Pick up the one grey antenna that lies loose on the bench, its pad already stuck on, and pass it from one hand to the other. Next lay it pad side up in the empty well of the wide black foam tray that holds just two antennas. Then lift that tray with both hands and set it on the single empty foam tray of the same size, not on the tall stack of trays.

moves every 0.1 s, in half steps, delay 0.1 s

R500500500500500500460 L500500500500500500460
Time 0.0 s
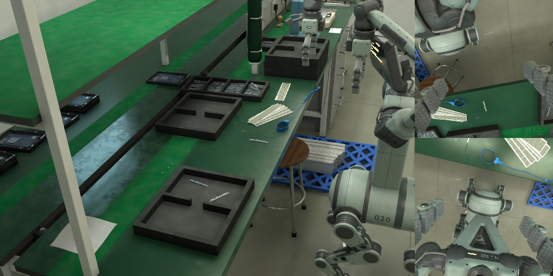C530 R585656656500600500538500593116e651620705 L612655590500600500462500407116e658634531

R494508498500500500460 L493504499499498499460e489500498
R484520494501500501460 L480512498498492496460e468502493
R468540488502500504500 L454524497498484493500e440504487
R452558479502500507500 L432536496496476489460e411508486
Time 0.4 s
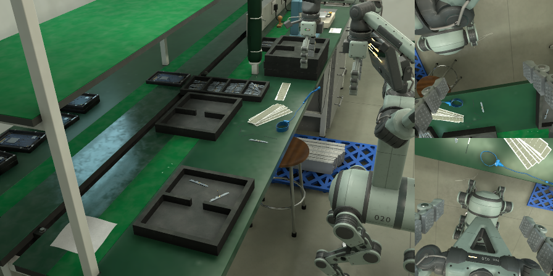C530 R582661655498600501538500593113e649621704 L607658590503600499469500405106e650635530

R440570474503500508460 L419544495498472485460e412508494
R437576474503500508460 L413548495498468485460
R437576474503500508460 L413548495498468485460
R437578474502500510460e460520473 L412546497499468486466
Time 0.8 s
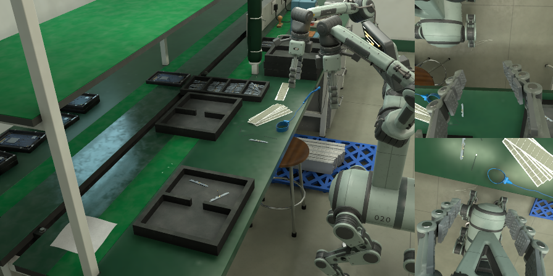C530 R567680649492600503538500593054e640625699 L586669589517598499494500400042e634635531

R436578473502500510469e461522468 L410548496501468487500
R436578473502500510500e457528467 L412548494501468487500
R436578473503500508500e455532466 L410548496502468486500
R437578474505500510500e457534464 L410548496503468484500
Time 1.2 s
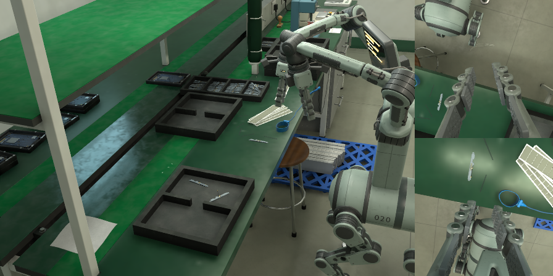C530 R554695643487599506538500593030e630631691 L568679588527596504516500401030e620634537

R443582477504500511500e455542479 L412548497505468486500
R451588480502500510500e451548495 L411546498505468488500
R464586484501500508500e455548506 L416544498505470488500
R477580490500500506500e466540505 L425540498505472491500
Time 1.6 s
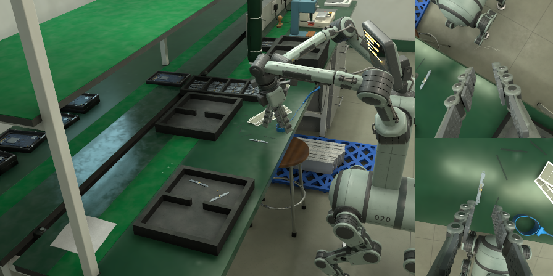C530 R543716639480598508538500593030e620642688 L547690587537591517542499409030e604637543

R490562496e480524501 L443528498504480493500
R497542497500500503500e489512501 L463516499503486497500
R500522500 L480508501503492500500
hold
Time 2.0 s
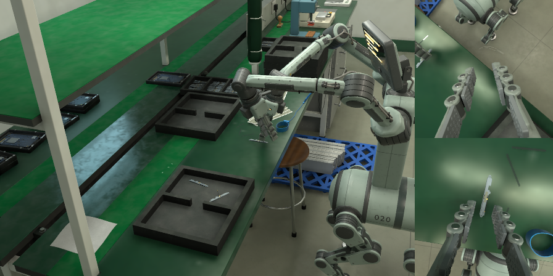C530 R542724638479597508538500593030e617646689 L540694587538590522550500413030e597640547

hold
L500498500
hold
R500504500
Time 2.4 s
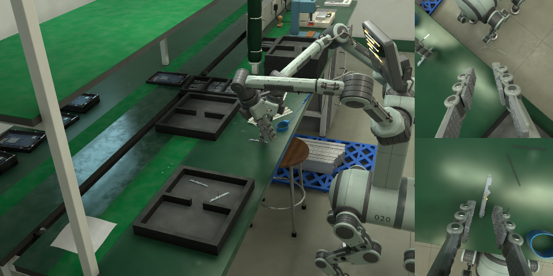C530 R542724638479597508538500593030e617645689 L540694587538590522550500413030e597640546

R497508500
R497510500e492512503
R497510500e491514508
R499510501e491512508
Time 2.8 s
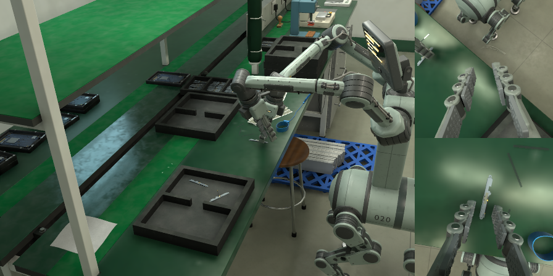C530 R542726638479597508538500593030e615647690 L540694587538590522550500413030e597640547

R500512500e492510506
R500512500
R500510500
R500500500
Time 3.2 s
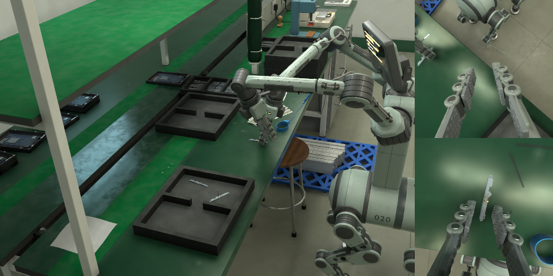C530 R542728638479597508538500593030e614649691 L540694587538590522550500413030e597640547

hold
hold
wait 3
R499500501500500500476
hold
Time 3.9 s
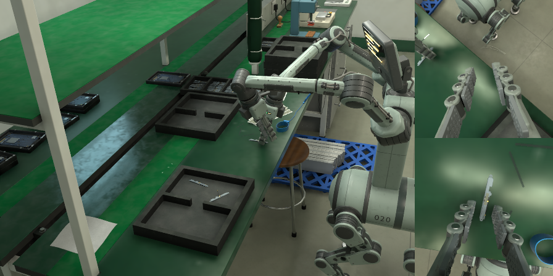C530 R541728638479597508538500593030e614649691 L540694587538590522550500413030e597640547

hold
hold
hold
hold
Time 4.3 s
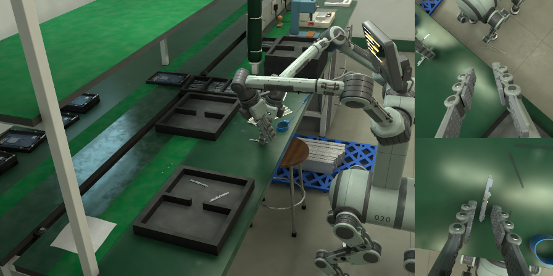C530 R541728639479597508538500593016e614649691 L540694587538590522550500413030e597640547

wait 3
R500500500500500500497
R500500500500500500504
hold
hold
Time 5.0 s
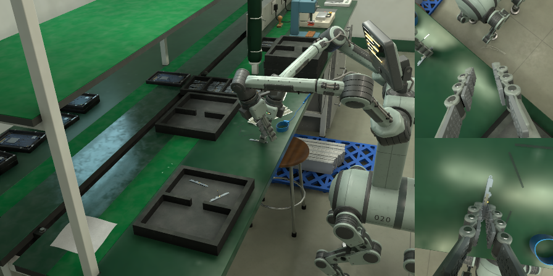C530 R541728638479597508538500593007e614649691 L540694587538590522550500413030e597640547

hold
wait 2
R500490500500498500500 L496500507
R500480500500494500500 L491500513501498499500
R500478500500486500500 L484500524e479508511
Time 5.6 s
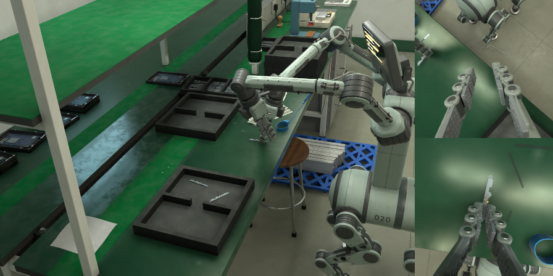C530 R541726639479597508536500593007e615648691 L539694589538590523550500414030e596640548

R500480500500474500500 L479502532501496499500e472516513
R500480500500468500500 L475502537503496497500e469514520
R501482499500468500500 L476502540503496497500e469516523
R500480497500468500500 L476502540503496497500e469518520
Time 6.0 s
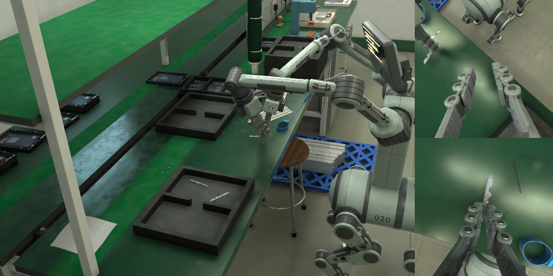C530 R542722638477597504517500599007e615648695 L535694595540589524552500415030e590643552

R499482499501466499500 L476502540503494497500e470516525
R500480500501466499500 L476500540503494497500e471514527
R503480500500468500500 L476500540503496497500e470520525
R503480497500466500500 L474502538503496497500e471518527
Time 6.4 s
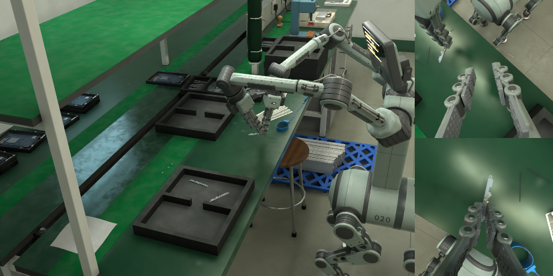C530 R542717638478597498491500600007e615648699 L529694604541587527555500417030e582647558

R501482499500466500500 L476504540501496499500e474514533
R501480499499468499500 L480506541501496499500e478516528
R504480498499468499500 L484508542503494497500e479520521
R505482497500466500500 L493514542
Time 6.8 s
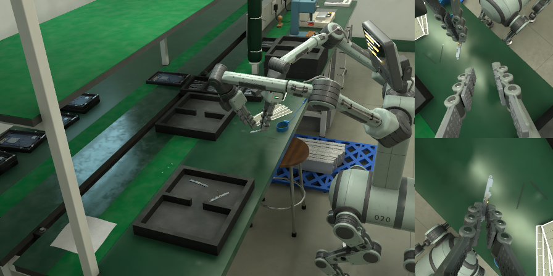C530 R542713638479597492466500594007e615650703 L524695613542586529558500418030e577651565

R504482496500466500500 L504520541504496498500
R504484496500470500500 L514522536504494498500
R505488497500476500500 L519524530503496497500
R504490498500482500500 L521524524503498497500
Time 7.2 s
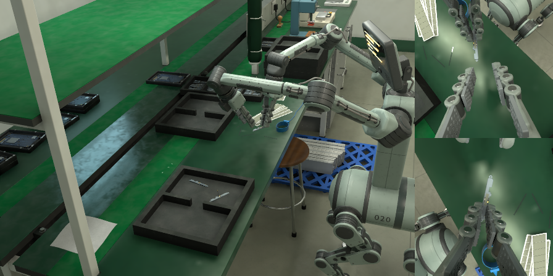C530 R543709637482597487444500583007e614651705 L526700622542584533561500421030e576651565

R504494498500488500500 L521522519501498499500
R501498499 L516514512
L510508506
R500500500 L503504503
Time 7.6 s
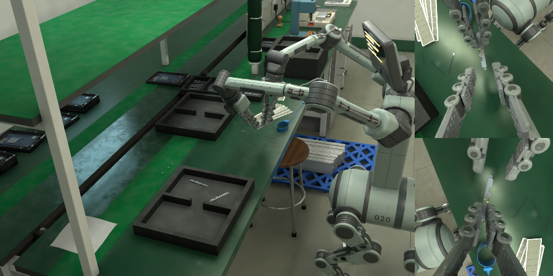C530 R544708637482597486438500579007e614652706 L530704626543584534561500421030e577651563

hold
hold
hold
L506506502
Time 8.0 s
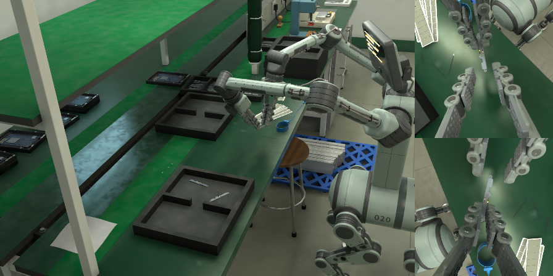C530 R544708637482597486439500579007e614652706 L530704626543584534561500421030e577651563

L512514508e499510486
L513516509e497514482
L513516509e499512486
L510512509
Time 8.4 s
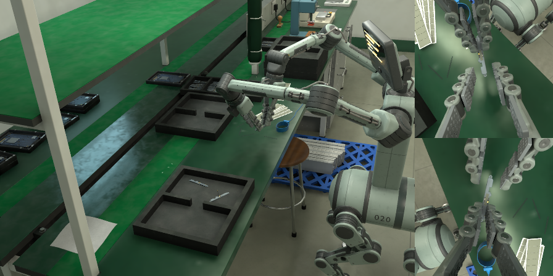C530 R544708637482597486439500579007e614652706 L533707628543584533561500421030e577653560

L506508505
L503504503
hold
hold
